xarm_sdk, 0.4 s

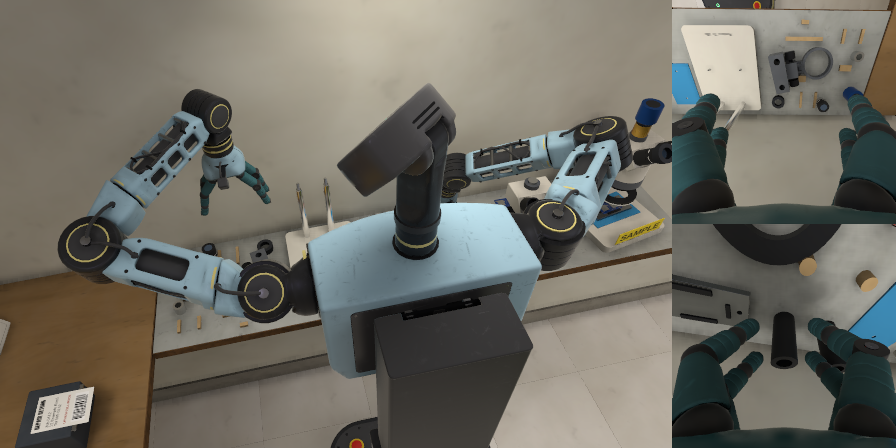R 486 -191 906, 36 10 -93, -27 96 0, 43, tips 19 -30 131, 19 30 131, -19 30 131, -19 -30 131. L 384 293 1171, 0 0 -100, 0 100 0, 112, tips 19 66 131, 19 -66 131, -19 -66 131, -19 66 131. Base. Camera -397 161 1875, 68 -7 -73, -18 -98 -8
right.set_servo_cartesian([485.6, -191.3, 905.9, -180.0, 22.0, -164.4])
right.set_gripper_position(328)
right.move_thumb(18.6, -29.8, 131.3)
right.move_index(18.6, 29.5, 131.3)
right.move_middle(-18.6, 29.5, 131.3)
right.move_ring(-18.6, -29.5, 131.3)
left.set_servo_cartesian([383.7, 293.2, 1170.5, -180.0, 0.0, -179.7])
left.set_gripper_position(850)
left.move_thumb(18.6, 66.1, 131.1)
left.move_index(18.6, -66.1, 131.0)
left.move_middle(-18.6, -66.1, 131.0)
left.move_ring(-18.6, 66.1, 131.0)
base.move(0.0, 0.0, 0.0)

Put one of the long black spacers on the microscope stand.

right.set_servo_cartesian([485.1, -191.4, 897.8, -180.0, 22.2, -164.4])
right.set_gripper_position(332)
right.move_thumb(18.6, -30.0, 131.3)
right.move_index(18.6, 30.2, 131.6)
right.move_middle(-18.6, 30.2, 131.6)
right.move_ring(-18.6, -30.1, 131.6)
left.set_servo_cartesian([383.7, 293.1, 1170.5, -180.0, -0.1, -179.7])
